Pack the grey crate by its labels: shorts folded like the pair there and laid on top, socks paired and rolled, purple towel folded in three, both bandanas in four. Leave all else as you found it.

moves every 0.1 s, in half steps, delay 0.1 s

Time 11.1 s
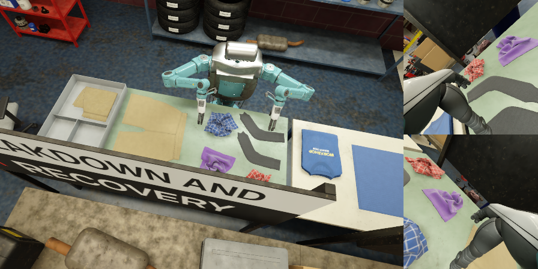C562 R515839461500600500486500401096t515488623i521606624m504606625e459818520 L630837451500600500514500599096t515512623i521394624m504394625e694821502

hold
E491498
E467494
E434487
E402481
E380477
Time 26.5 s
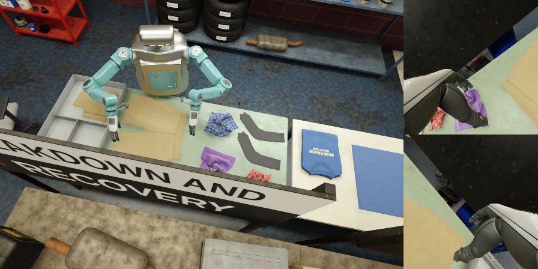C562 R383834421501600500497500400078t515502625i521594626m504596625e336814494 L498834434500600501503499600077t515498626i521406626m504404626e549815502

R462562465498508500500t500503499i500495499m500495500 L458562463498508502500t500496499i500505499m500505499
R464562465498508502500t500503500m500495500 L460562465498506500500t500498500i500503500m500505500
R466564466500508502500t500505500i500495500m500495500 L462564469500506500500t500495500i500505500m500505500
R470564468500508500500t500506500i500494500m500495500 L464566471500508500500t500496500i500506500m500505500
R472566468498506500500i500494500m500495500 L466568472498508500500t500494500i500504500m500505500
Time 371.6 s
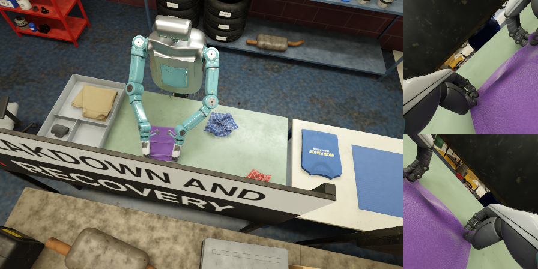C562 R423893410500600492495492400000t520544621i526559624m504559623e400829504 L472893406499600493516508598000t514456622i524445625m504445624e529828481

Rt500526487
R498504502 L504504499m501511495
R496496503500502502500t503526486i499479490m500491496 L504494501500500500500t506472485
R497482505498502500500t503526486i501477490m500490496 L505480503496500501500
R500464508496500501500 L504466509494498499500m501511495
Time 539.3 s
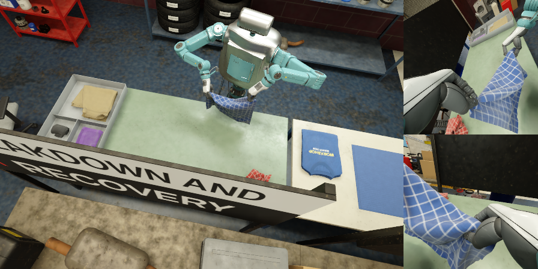C562 R535839501552583478462500407000t516545621i521556625m504550622e478819591 L591796468505600502588494547000t516457622i520446625m504448624e680765482

hold
hold
hold
hold
hold
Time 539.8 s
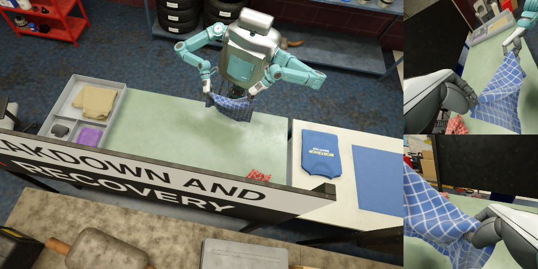C562 R535839501552583479462500407000t516545621i521556625m504550622e478819591 L591796468505600502588494547000t516457622i520446625m504448624e680765482

hold
hold
hold
hold
hold
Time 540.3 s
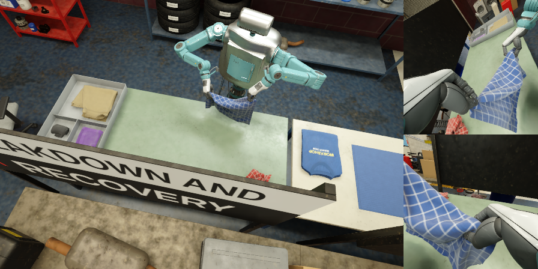C562 R535839501552583479462500407000t516545621i521556625m504550622e478819591 L591796468505600502588494547000t516457622i520446625m504448624e680765482

hold
hold
hold
hold
hold
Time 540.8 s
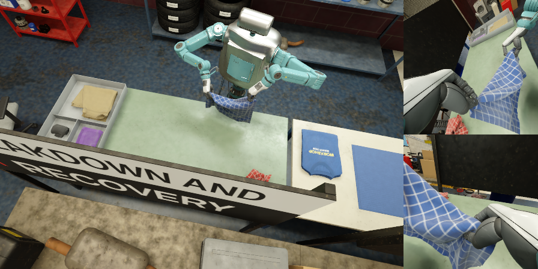C562 R535839501552583479462500407000t516545621i521556625m504550622e478819591 L591796468505600502588494547000t516457622i520446625m504448624e680765482

hold
hold
hold
R496508491 L498508490499500503500
R491518482501500502500 L493520481
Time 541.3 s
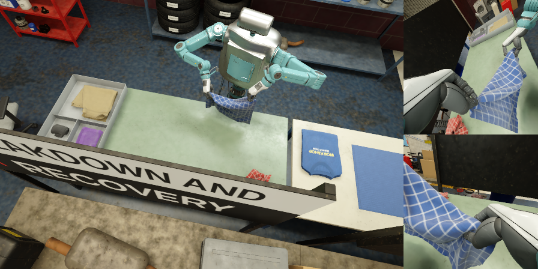C562 R535839501552583479462500407000t516545621i521556625m504550622e478819591 L591796468505600502588494547000t516457622i520446625m504448624e680765482

R488528470502500504500 L489532468498500505500
R484536461503500505500 L483538459497500508500
R479540457503500505500 L483542455497500508500
R479538455501500506500 L483544455496500506500
R479540457499500507500 L481542456494500507500
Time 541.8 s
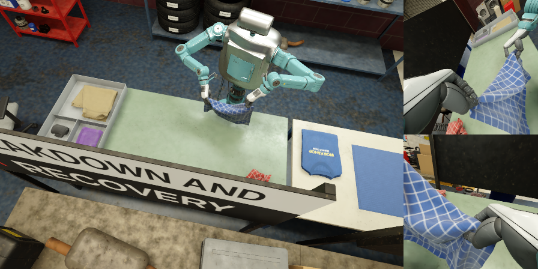C562 R532846493549585480462500407000t516545621i521556625m504550622e480821587 L587804459500600501588500547000t516457622i520446625m504448624e680770480

R479542457499500507500e512506474 L481542456495500509500
R479542455499502507500e513504472 L481542456495500509500e492516493
R480540452499502507500 L480542454494500507500e489516492
R480540454499500507500 L480540454494500507500e487518491
R479540457499500507500 L481542456497500508500e486518489
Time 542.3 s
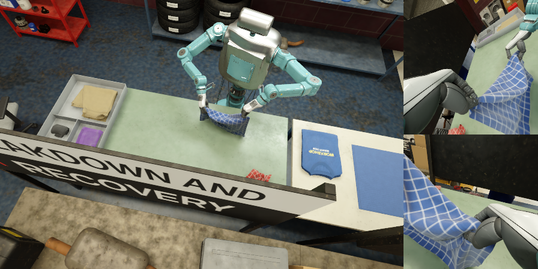C562 R526857480544587480462498407000t516545621i521556625m504550622e484823580 L582815447494600497588507546000t516457622i520446625m504448624e677775478

R479538457499500507500 L481542456497500508500
R479534457499500507500 L480542458495500509500
R481534460499500507500 L480544458494498507500
R482534462499502507500 L482544458494498507500
R481532460499502507500 L479544457495498509500
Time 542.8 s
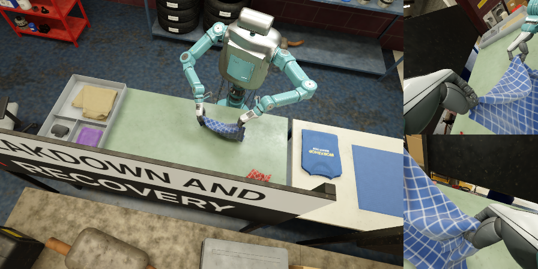C562 R521867469539590480463495407000t516545621i521556625m504550622e490825572 L577826436487599493587515546000t516458623i520446625m504448624e672781475

R481532460i499476489 L479544457495496509500
R482530462499500507500 L479544457495496509500
R482528462499500507500t503526486 L480544458494496507500t504470484
R485526463499502507500m500493497 L481544460494498507500i499523489
R485524467499502507500 L481546460495498509500
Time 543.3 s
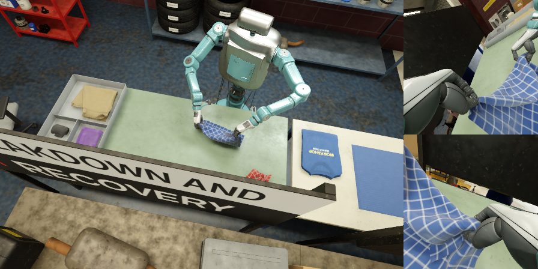C562 R516876459534592479463493407000t516545621i521556625m504550622e497825563 L571838424480597489585523548000t516458623i520446625m504448624e665788473

R487522473499500507500i499476488m501493497 L480548463495496509500
R489516476499500507500t503527486i499475488 L481550465494496507500e468526497
R491514480 L482550466495496504500
R490512483500502504500 L483552468497496504500
R491510485t503527485m500492496 L482552471497496504500
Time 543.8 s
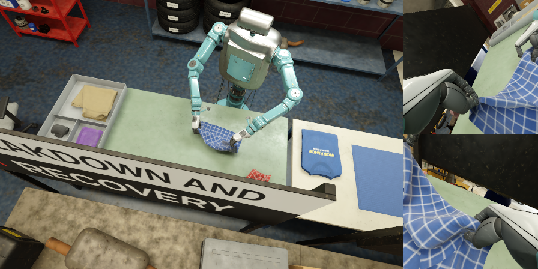C562 R512881452529593479463490408000t517545622i521556626m505550623e504824556 L566851414475596485582530549000t516458623i521446625m504448624e656796472

R493508486500500504500 L483554473
R493508486t503528485 L483556473497498504500
R494508487500500504500i498474488 L483558473497496504500
R494506492 L484558475
R495504494499500503500 L484556476496496502500
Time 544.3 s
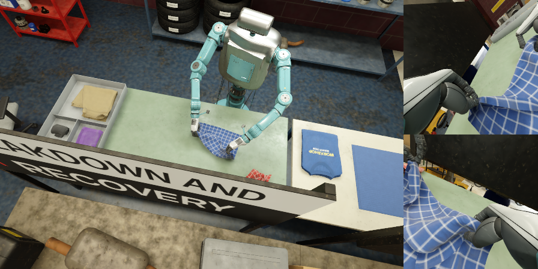C562 R510884448525594479463489408000t517545622i521557626m503549623e510823551 L561865407472595483580533551000t516458623i521446625m504448624e644809474

R497502495499500503500t503529484m501492496 L488550484
Ri498474487 L492538488498498501500
L497520493
Ri498473487 L499508498
hold
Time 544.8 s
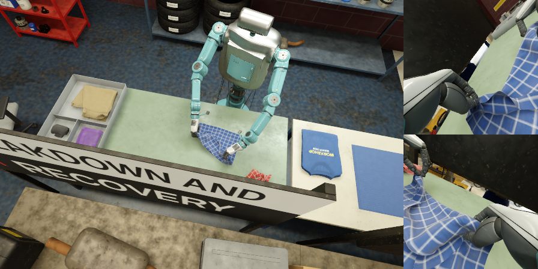C562 R510884447524595478463488408000t516544622i521556626m502548623e512822549 L558876403471594482578534552000t516458623i521446625m504448624e629817479

hold
hold
R498500501t503526486i498476488m502495497 L499500498t503472486i498520490m501507496
R497500499t501514494i499485493m502500499 L501502497t501485494i499511495m501502499
R497500499501502502500t499495500i500500498m501510501 L500502500500498500500t499505500i500496499m500492501
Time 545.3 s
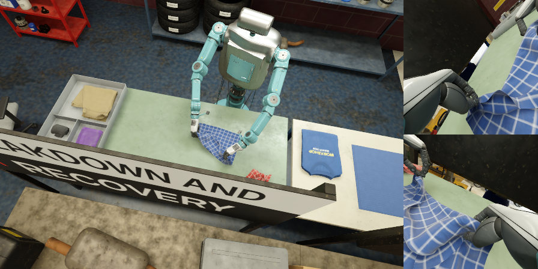C562 R510884447524595478463488408000t517544623i521556626m503548623e511822549 L558876403471594481578534552000t516458623i521446625m504448624e629817480

Rt498485502i499508499m500515502 L500502500t498513501i499490500m500488501
R500500500500500500500t498482502i499509499m501517502 Lt498515501i499489500m499488501
Lt499511502i500492501m500493501
Rt500495501i500503501m501503501 Lt500504501m500498501
Rt500498500i500502500m500501500 Lt500502500i500498500m500498500
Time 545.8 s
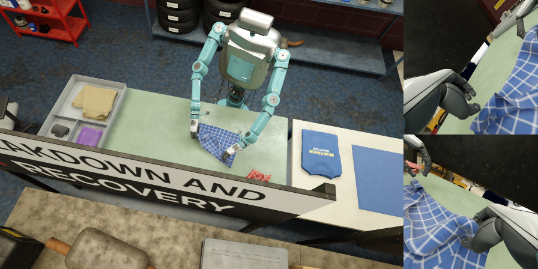C562 R509884447523595478462488408021t515529624i521565625m504565625e512822549 L559876403472594481578534552020t515471624i521435625m504435625e629817480

R501498502t500498500i500503500m500502500 L501498502t500503500i500497500m500497500
R499496503t500499500i500502500m500502500 L501494502t500501500i500498500m500498500
R495488503t500495500i500505500m500505500 L503490501t500505500i500495500m500495500
R495478503t500497500i500502500m500503500 L503484505501500497500t500502500i500498500m500498500
R491466504501500502500t500493500i500506500m500506500 L505480511t500507500i500494500m500494500
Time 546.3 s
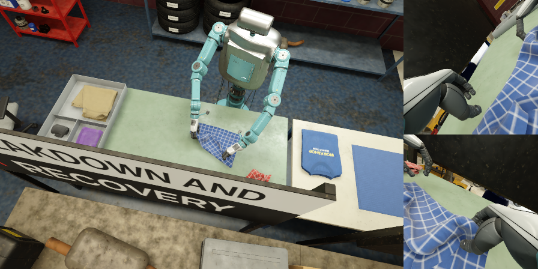C562 R509883447523595478462488408027t515526624i521568625m505568625e510822550 L559875403472594481578534552027t515474624i521432625m504432625e631817479

R490458507502498504500t500498500i500502500m500502500 L509472514503496496500t500502500i500498500m500498500
R488450512503496505500t500493500i500507500m500506500 L515468522505494496500t500507500i500493500m500493500e553438473
R490450516505496506500t500498500i500502500m500502500e463474515 L520468533506492495500t501502500i500498500m500498500e552422473
R492466519505494506500t500495500i500504500m500505500 L525482539506490495500t501505500i500495500m500495500
R494480520505492506500t500498500m500502500 L525494543508490494500t500502500i500499500m500499500
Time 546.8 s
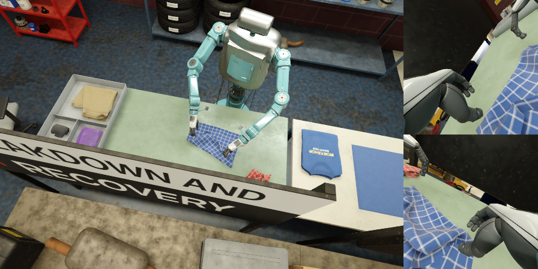C562 R506872450520596481464489407042t515519624i521576625m504575625e502818553 L562868408477596482577530556041t515481624i521425625m504425625e643805473

R496492529506490508500t500497500i500503500m500503500 L530502554510486493500t500503500i500497500m500497500
R495492536507488510500 L534498563511482490500
R495494540507486510500t501498500i500502500m500502500 L538496566510480489500t500502500i500498500m500498500e557498504
R496496539507486510500 L537496564508480489500t500502500e546494505
R499504536507486510500 L536504563509480491500m500499500e540498505
